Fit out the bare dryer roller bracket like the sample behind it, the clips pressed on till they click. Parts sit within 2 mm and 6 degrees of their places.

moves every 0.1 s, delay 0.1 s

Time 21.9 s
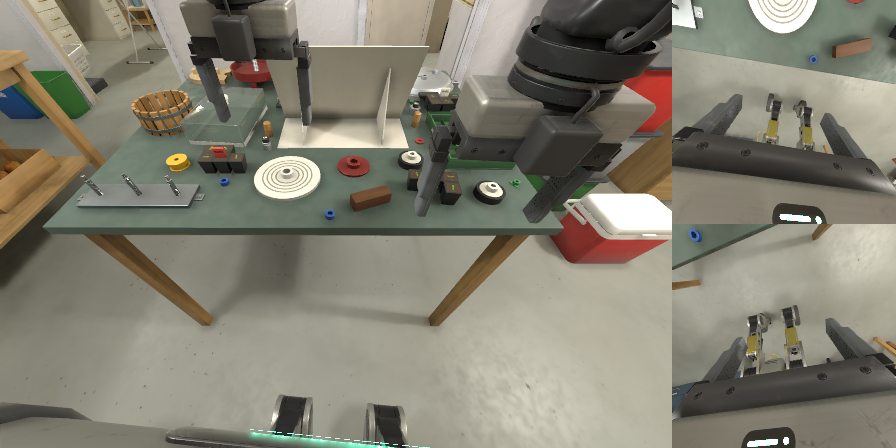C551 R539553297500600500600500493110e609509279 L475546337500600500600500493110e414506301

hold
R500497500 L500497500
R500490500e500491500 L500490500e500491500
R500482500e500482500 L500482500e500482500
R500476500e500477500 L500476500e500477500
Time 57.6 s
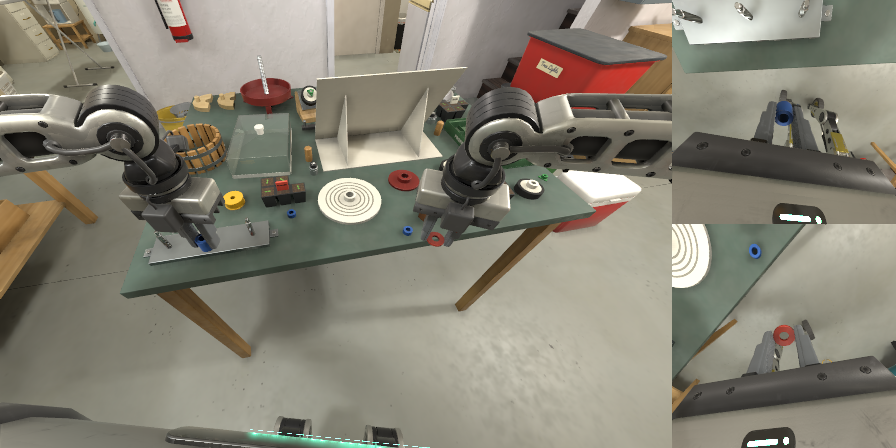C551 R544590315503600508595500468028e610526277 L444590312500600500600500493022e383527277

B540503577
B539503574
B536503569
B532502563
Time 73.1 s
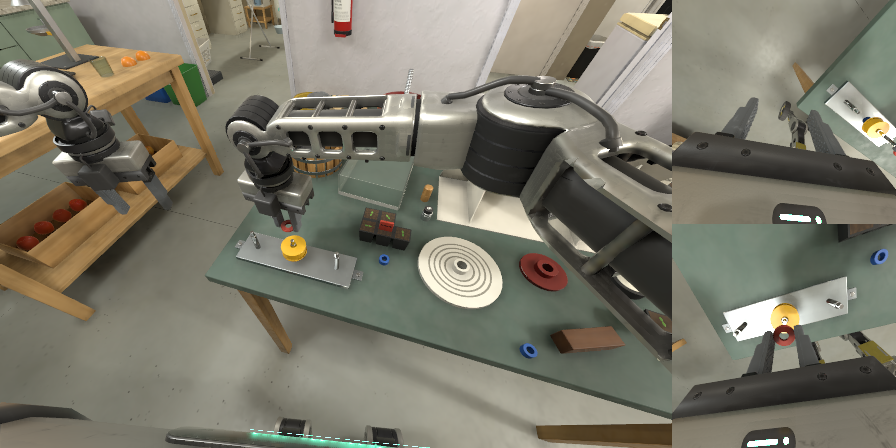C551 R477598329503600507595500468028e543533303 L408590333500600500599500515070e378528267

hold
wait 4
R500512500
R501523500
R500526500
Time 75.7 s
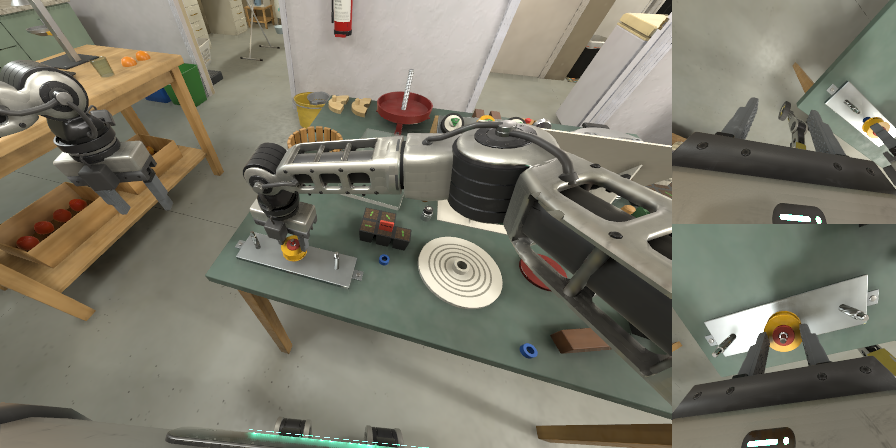C551 R477614329503600507595500468043e542542302 L408590333500600500599500515070e378528268

R513473494 L531504499
R530476487 L543505498500501500500
R543485482499500500503 L550505498e515497525
R549493479498500501500 L553506498500501500500e517495527
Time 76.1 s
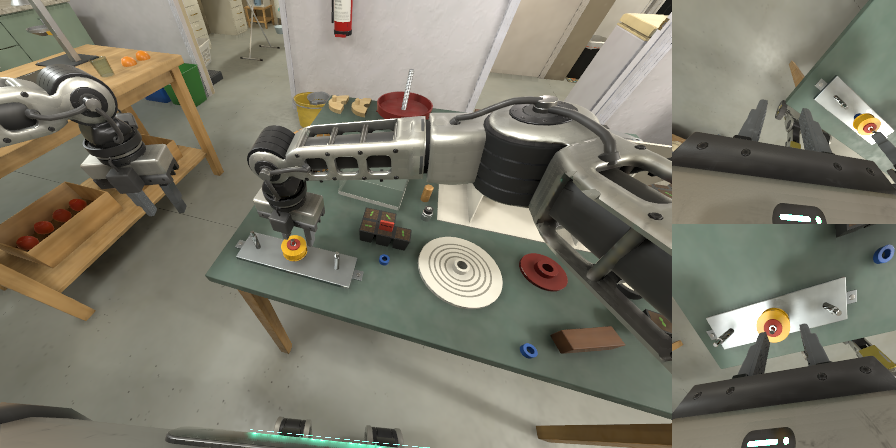C551 R484605326503600508595500468043e551536304 L420591332500600500599500514046e380528273

R551498477 L552506497500501500500
R552500476 L552506497500502500500
R551500477498500500500 L552505497
R551501477 L552506497
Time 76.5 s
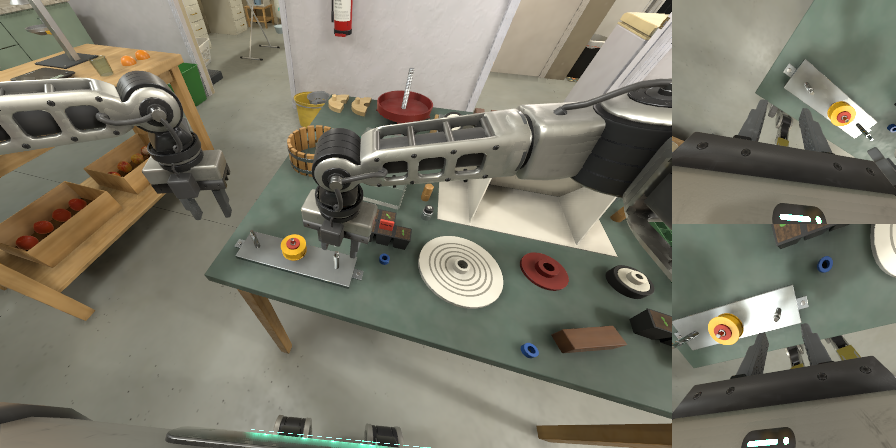C551 R505603316501600506595501468046e574533302 L443593331500600500599500512046e389527285

R552501477 L552506498500501500500
R552501477e549494474 L552506498
R551501477498500500500e546494470 L552505498500501499500
R551500477e546496464 L552506497500502499500
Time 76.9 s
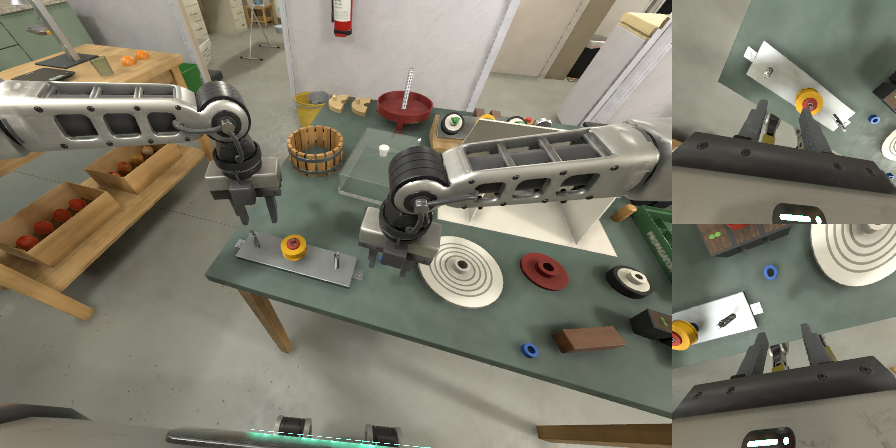C551 R527603307501600505595500468046e596532293 L465596330499600500599501511046e403528298

R551500478e544497459 L552507497
R551500478499500500500e542496453 L552505498
R551500477498500500500 L552505498500501500500
R551500477 L551506497
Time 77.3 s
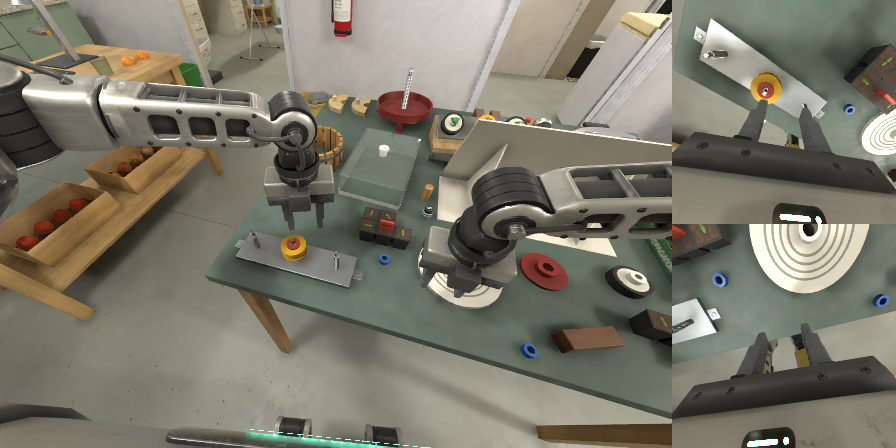C551 R549603297501600503595501468046e616530275 L488599329500600500600500509046e421530308

R551501477 L551506497501501499500
R551500477499500500500 L552505498501502499500
R551501477 L552508498
R551504478498500500500 L550512497500501500500
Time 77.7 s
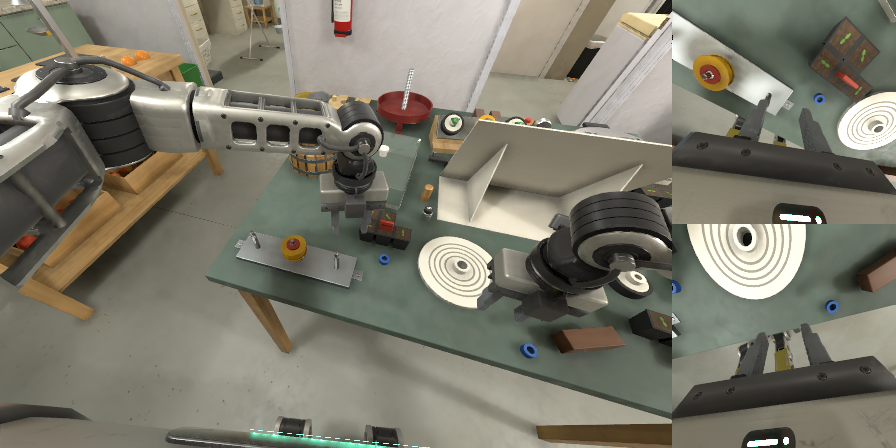C551 R571603287500600502595501468046e629530247 L510601328500600500600500507046e442533312

R544513481 L542520498
R531528486 L527531499500501499500
R518535492 L513535500
R508529497 L504529501
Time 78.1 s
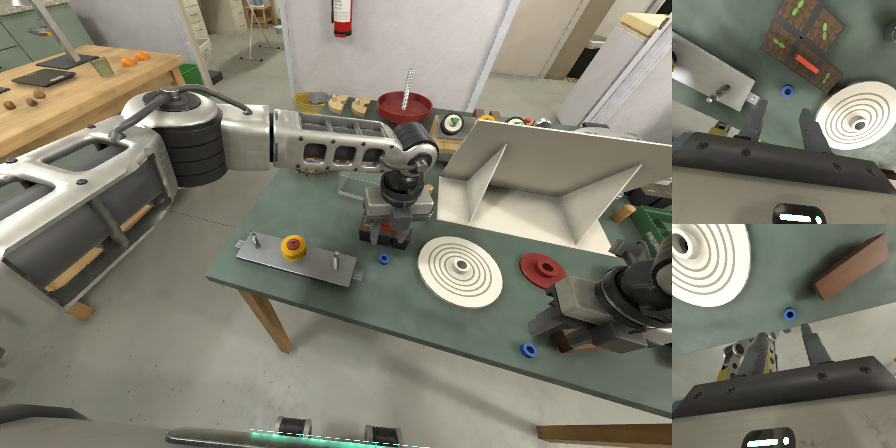C551 R589610280499600500595501468046e631532225 L528610328500600499600500506046e460539310

R502518500 L501518501
R500508500
L499502500
hold
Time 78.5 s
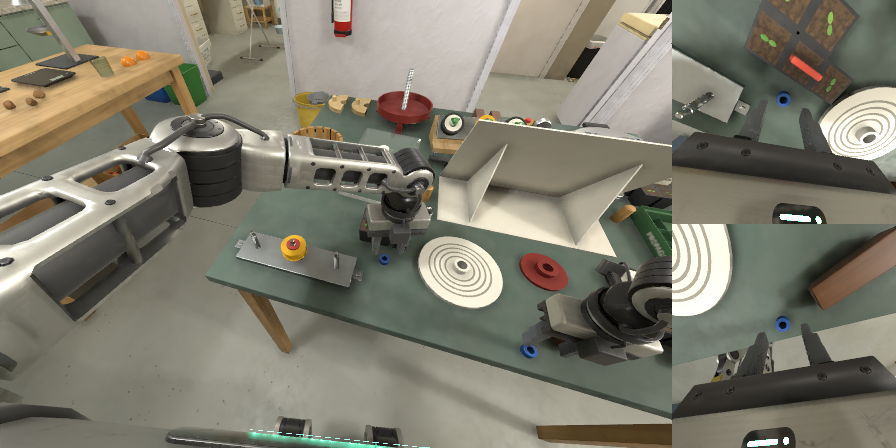C551 R592618279500600500595500468046e631532227 L529618328500600500600500506046e462544309

hold
hold
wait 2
L500511500
L500522501
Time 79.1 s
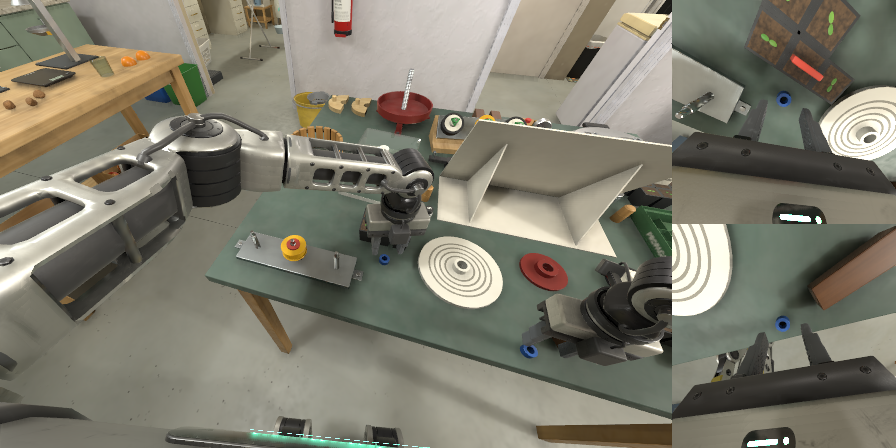C551 R591618279500600500595500468046e631532227 L529619328500600500600500506046e462544309

L500525500
L500521500
L500512500
L500504500
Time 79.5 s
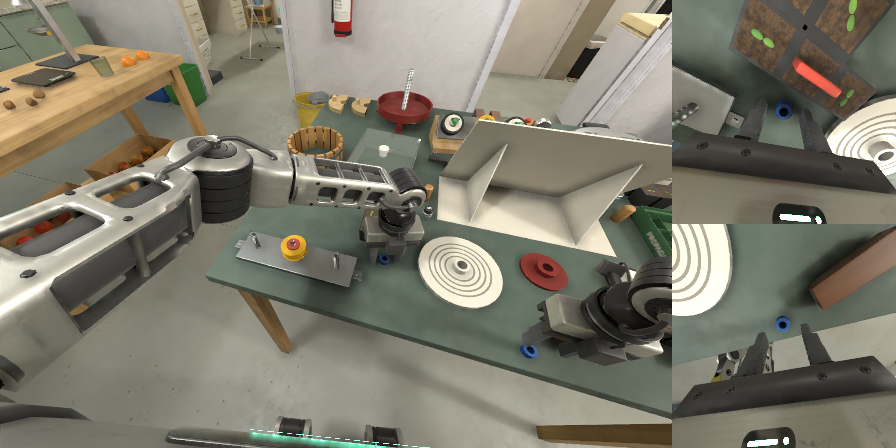C551 R591618279500600500595500468046e631532227 L529629328500600499600500506046e464549307

hold
L500500500500500500460
L500500500500500500460
L500500500500500500469
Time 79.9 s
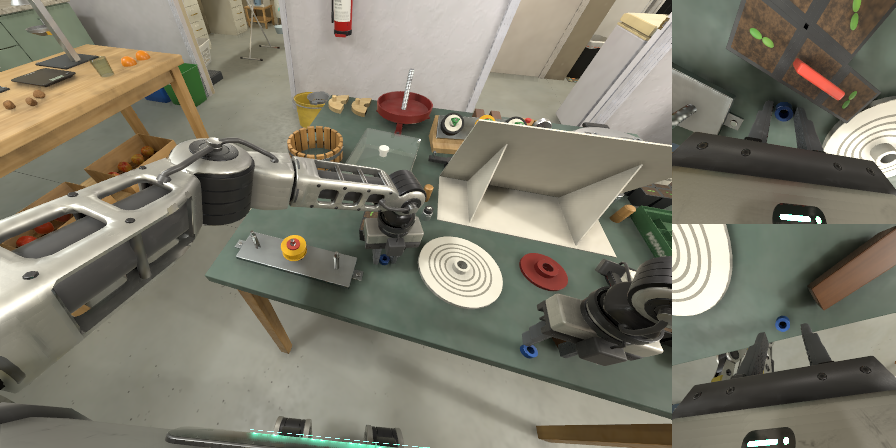C551 R591618279500600500595500468046e631532227 L529629328500600500600500506023e464550307

hold
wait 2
L500487500
L500472500
L500458501
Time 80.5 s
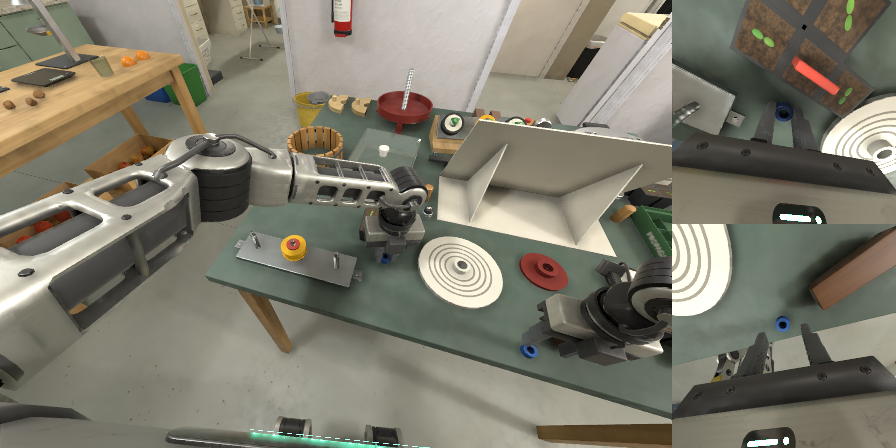C551 R591618278500600500595500468046e631532227 L529625328501600500600499506023e464549307

L500451500
L499447500
L495449500
L482458502
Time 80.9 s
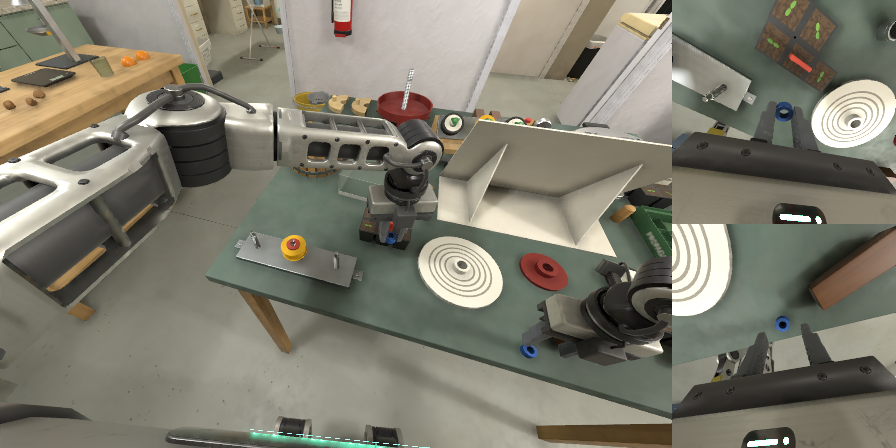C551 R591618279500600500595500468046e631532227 L529604328501600500600499506023e460538310

L466469504
R499500500 L454483505
L449495505
L447501505
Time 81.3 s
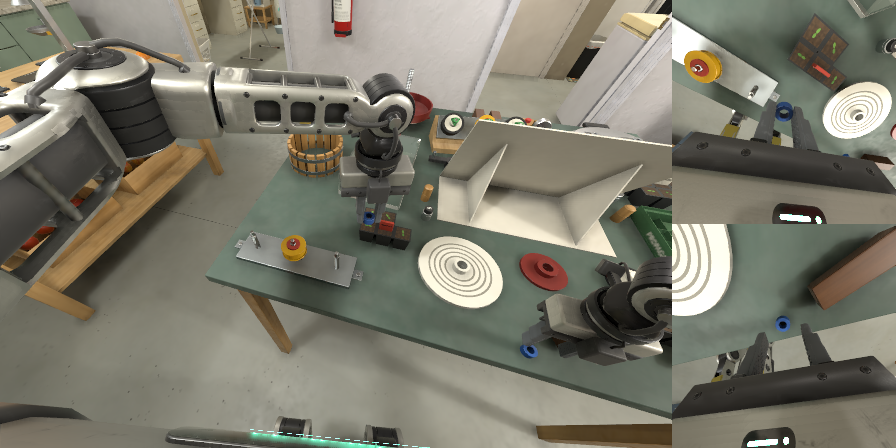C551 R591618279500600500595500468046e631532227 L513593329501600500600499506023e446530312

L447501506500500501500
L447500506e454496490
L447500505e456494487
L447500505
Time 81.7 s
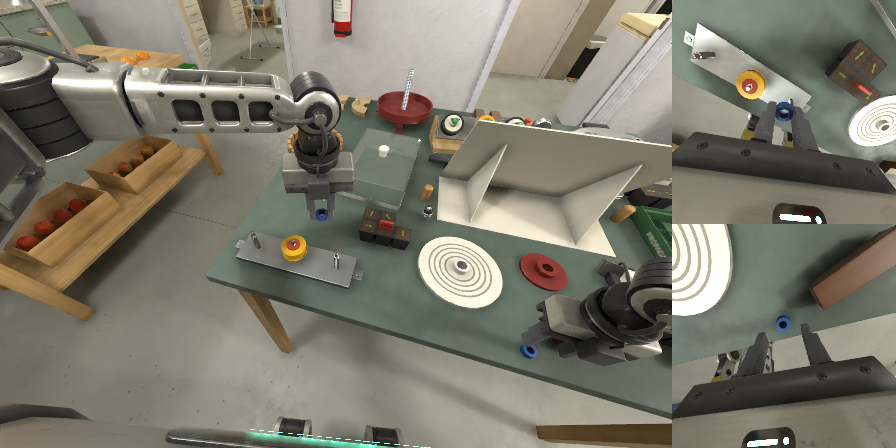C551 R591619278500600500595500468046e631532227 L490593332500600500600500505023e425529309

L447500505
L447500506
L448502506
L451506505
